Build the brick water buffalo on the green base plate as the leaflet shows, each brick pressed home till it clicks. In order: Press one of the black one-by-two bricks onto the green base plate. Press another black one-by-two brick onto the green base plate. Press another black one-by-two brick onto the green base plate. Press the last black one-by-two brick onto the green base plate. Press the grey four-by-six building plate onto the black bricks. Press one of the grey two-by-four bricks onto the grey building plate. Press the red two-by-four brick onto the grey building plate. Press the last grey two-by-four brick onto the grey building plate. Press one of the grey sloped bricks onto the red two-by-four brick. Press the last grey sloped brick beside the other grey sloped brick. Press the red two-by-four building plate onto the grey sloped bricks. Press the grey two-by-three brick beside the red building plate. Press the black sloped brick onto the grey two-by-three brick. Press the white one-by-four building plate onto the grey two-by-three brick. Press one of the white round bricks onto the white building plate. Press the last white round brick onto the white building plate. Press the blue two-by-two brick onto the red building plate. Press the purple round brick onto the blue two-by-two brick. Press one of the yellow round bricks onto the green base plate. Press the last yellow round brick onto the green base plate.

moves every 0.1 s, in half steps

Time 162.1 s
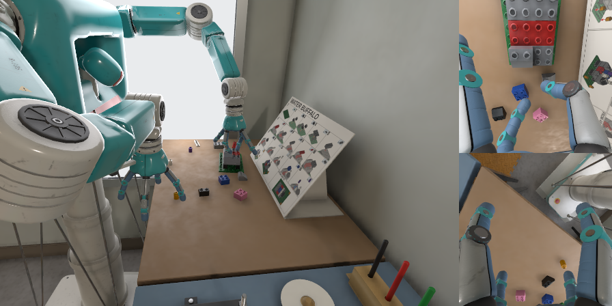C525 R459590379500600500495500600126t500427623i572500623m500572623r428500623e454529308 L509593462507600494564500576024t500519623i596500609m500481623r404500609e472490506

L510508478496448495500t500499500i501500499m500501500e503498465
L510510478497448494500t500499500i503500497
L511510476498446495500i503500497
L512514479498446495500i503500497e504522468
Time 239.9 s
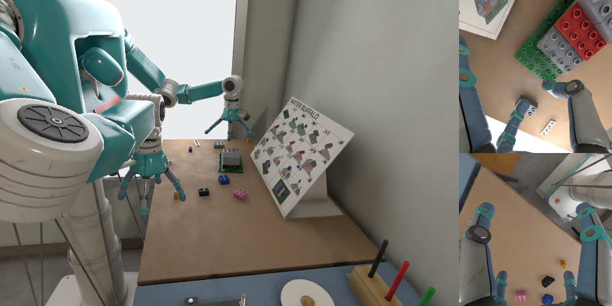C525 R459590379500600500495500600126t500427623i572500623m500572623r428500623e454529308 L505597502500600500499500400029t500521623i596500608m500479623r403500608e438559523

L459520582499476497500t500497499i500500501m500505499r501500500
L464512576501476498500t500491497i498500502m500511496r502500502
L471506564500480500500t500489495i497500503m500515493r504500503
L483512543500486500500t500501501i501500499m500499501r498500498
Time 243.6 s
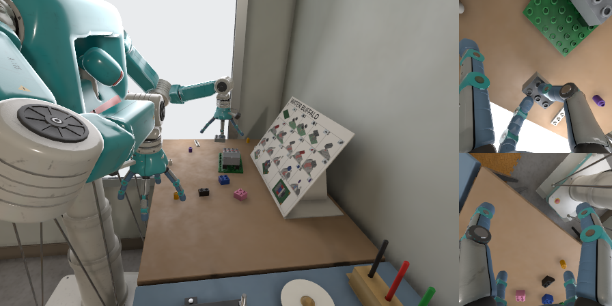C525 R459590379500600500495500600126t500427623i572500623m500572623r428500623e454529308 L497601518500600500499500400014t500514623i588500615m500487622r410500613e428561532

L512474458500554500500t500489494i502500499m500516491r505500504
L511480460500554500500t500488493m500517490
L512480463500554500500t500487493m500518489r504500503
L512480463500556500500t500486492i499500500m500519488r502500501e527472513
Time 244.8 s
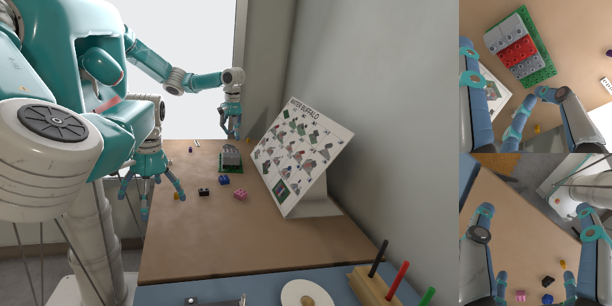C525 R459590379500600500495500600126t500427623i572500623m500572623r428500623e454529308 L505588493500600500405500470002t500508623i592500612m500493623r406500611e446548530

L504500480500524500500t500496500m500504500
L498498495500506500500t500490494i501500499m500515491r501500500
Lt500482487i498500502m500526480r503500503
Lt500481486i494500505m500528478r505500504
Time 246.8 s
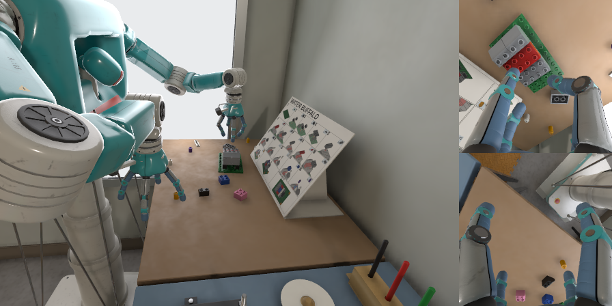C525 R459590379500600500495500600126t500427623i572500623m500572623r428500623e454529308 L506588489500600500401500485046t500530623i536500633m500471623r409500613e447547529

Li486500499
Li486500498
Li486500497
Li486500496
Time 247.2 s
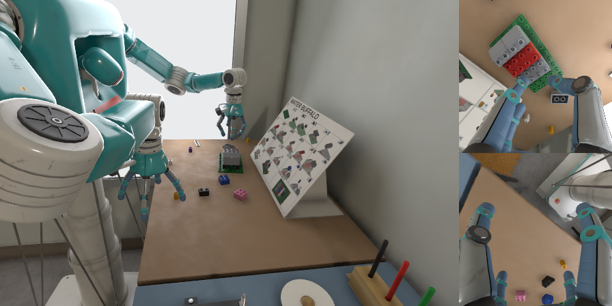C525 R459590379500600500495500600126t500427623i572500623m500572623r428500623e454529308 L506588489500600500401500485046t500530623i522500631m500470623r409500613e447547529

Li486500496
Li487500495r508500505
Li487500494r509500506
Lr512500507
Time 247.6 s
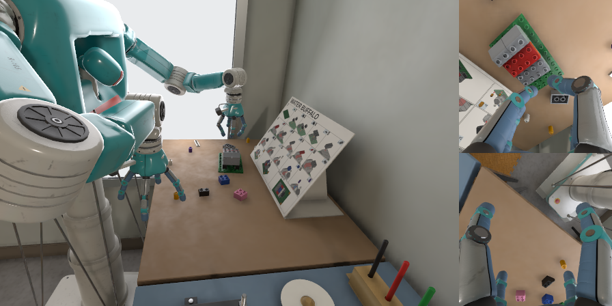C525 R459590379500600500495500600126t500427623i572500623m500572623r428500623e454529308 L506588489500600500401500485046t500530623i503500625m500470623r415500617e447547529

Li493500496r513500507
Li495500496r513500506
Li496500497r513500505
Li496500497r514500505
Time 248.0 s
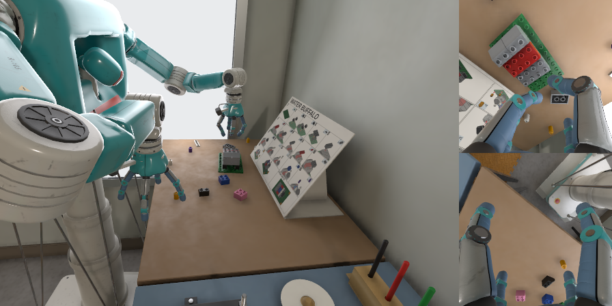C525 R459590379500600500495500600126t500427623i572500623m500572623r428500623e454529308 L506588489500600500401500485046t500530623i496500621m500470623r427500623e447547529

Li496500496r514500504
Lr514500503
Li497500497r514500502
Li497500497r514500502
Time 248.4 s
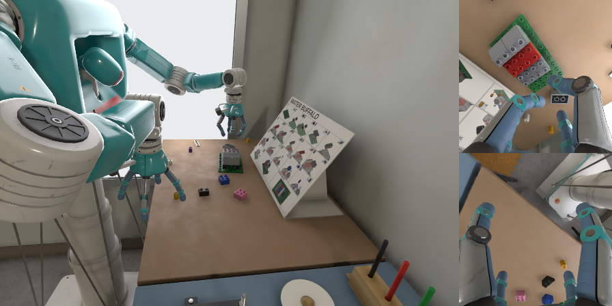C525 R459590379500600500495500600126t500427623i572500623m500572623r428500623e454529308 L506588489500600500401500485046t500530623i492500616m500470623r446500628e447547529

Li497500497r514500501
Li498500497r514500500
Li498500497r514500499
Li498500497r514500499
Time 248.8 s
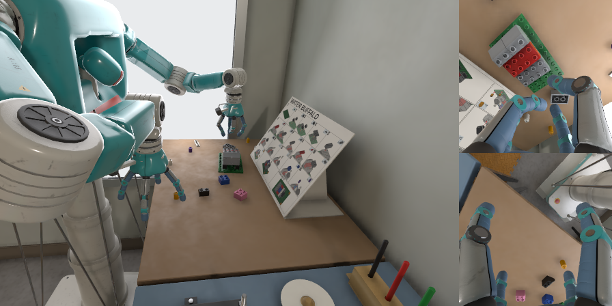C525 R459590379500600500495500600126t500427623i572500623m500572623r428500623e454529308 L506588489500600500401500485046t500530623i489500613m500470623r462500629e447547529

Li498500497r514500498
Li498500497r513500497
Li498500497r513500497
Li498500497r513500496
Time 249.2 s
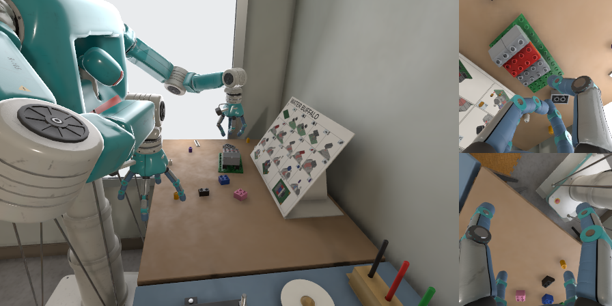C525 R459590379500600500495500600126t500427623i572500623m500572623r428500623e454529308 L506588489500600500401500485046t500530623i487500609m500470623r478500626e447547529

L498490503498512499500i499500497r513500495
L500476512494534499500i499500497r512500495
L504478518491550500500i499500496r512500494
L505494524490558501500i498500496r512500494
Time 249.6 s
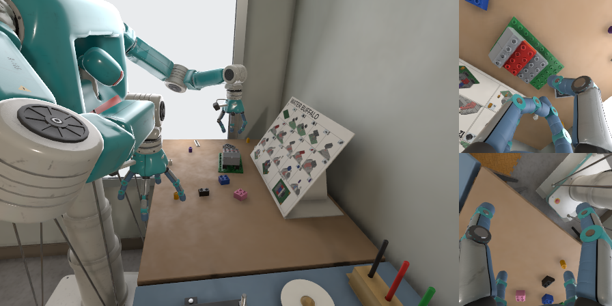C525 R459590379500600500495500600126t500427623i572500623m500572623r428500623e454529308 L507585491500600496400500507046t500530623i486500606m500470623r487500623e447545532

L506508526490558501500i497500495r512500494
L507514524490558501500i497500495r512500494
L506514522491558504500i497500495r512500493
L505512519493558505500i497500494
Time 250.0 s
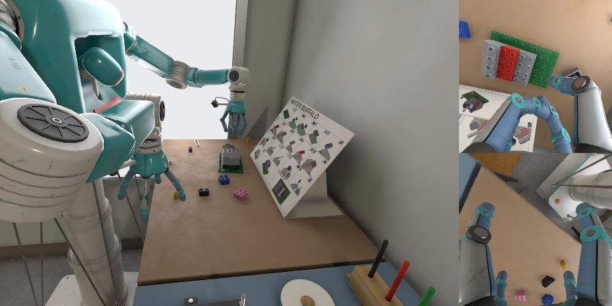C525 R459590379500600500495500600126t500427623i572500623m500572623r428500623e454529308 L508588496494599489413500549046t500530623i486500603m500470623r491500621e448541535

L505512519493558505500r511500493
L505512519492560507500i496500493r511500493
L505512519493560508500i496500493r511500493
L505512516495558509500i496500493r511500493
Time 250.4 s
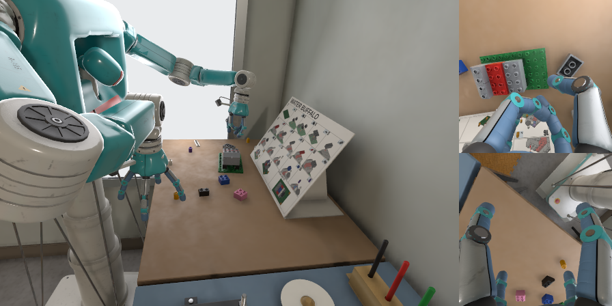C525 R459590379500600500495500600126t500427623i572500623m500572623r428500623e454529308 L509591500485598488438500578046t500530623i486500600m500470623r493500619e451538534

L505512516495558509500i496500493r511500493
L504512518498560508500i496500493r511500493
L504512518498558508500i497500493r511500493
L506512517500558509500i497500493r510500492
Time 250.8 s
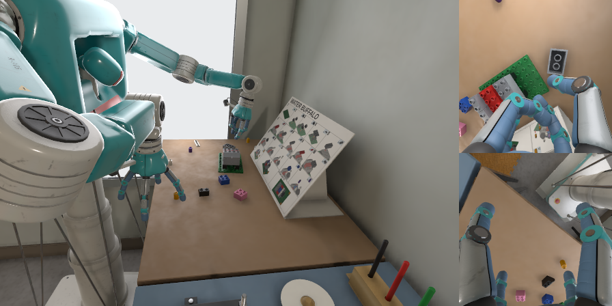C525 R459590379500600500495500600126t500427623i572500623m500572623r428500623e454529308 L511595504473596495482500598046t500530623i485500594m500470623r496500616e456534529

L506512517500558509500i497500493r510500492
L504514518501560510500i498500493r510500492
L502520517503560511500i498500494r509500492
L499524513504558509500i499500494r509500491
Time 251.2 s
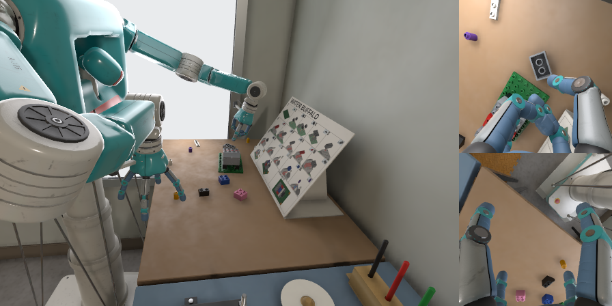C525 R459590379500600500495500600126t500427623i572500623m500572623r428500623e454529308 L512599509466594509526500596046t500530623i483500585m500470623r504500610e461532520

L497528510503554506500i500500495r509500491
L495532509503546506500i500500496r508500491
L495526504503532506500
L497510501
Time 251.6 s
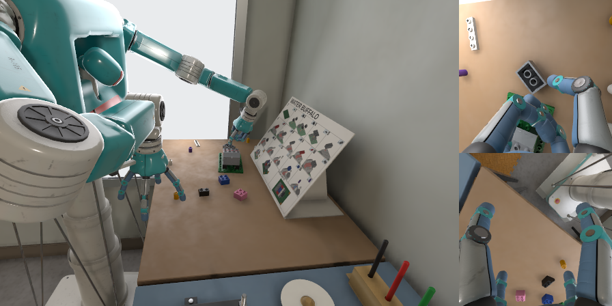C525 R459590379500600500495500600126t500427623i572500623m500572623r428500623e454529308 L511605511466591523557500582046t500530623i483500579m500470623r510500603e462533514

L498500499501504498500
hold
hold
hold
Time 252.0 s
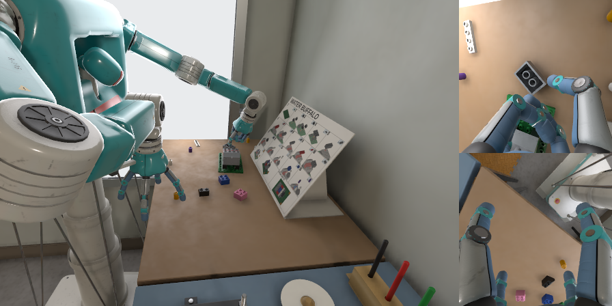C525 R459590379500600500495500600126t500427623i572500623m500572623r428500623e454529308 L511606511467591524559500581046t500530623i483500579m500470623r511500602e462534515

L495510504
L491524509497502501500
L490526506
L494522503
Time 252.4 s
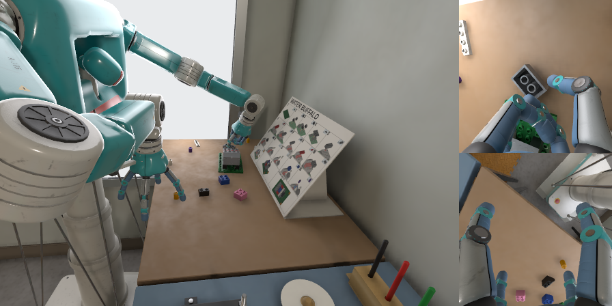C525 R459590379500600500495500600126t500427623i572500623m500572623r428500623e454529308 L510610512467591523559501581046t500530623i483500579m500470623r511500602e461535514

L495516502
L496510500
L497504501
hold
